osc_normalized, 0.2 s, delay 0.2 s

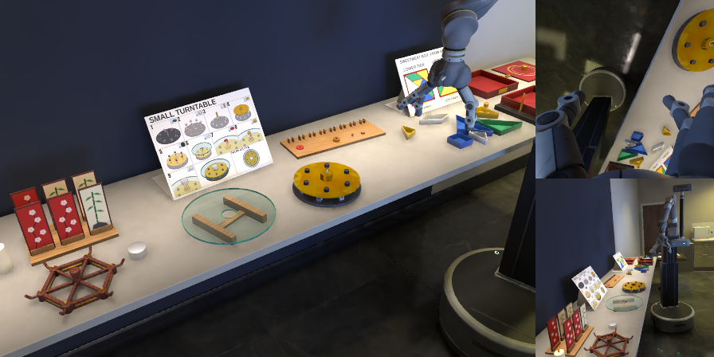R 449 -265 329, 0 0 -100, -2 -100 0, 135, tips 0 -80 176, 30 124 157, 0 78 178, -30 122 159. Base. Camera 1793 250 972, -63 -57 -53, -65 75 -4

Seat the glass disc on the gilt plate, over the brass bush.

[0.000, 0.000, 0.000, 0.000, 0.000, 0.000, -0.77, 0.000, 0.000, 0.000, 0.000, 0.000, 0.000, 0.000, 0.000, 0.000, 0.000, 0.000, 0.000, 0.159, -0.002, -0.033]
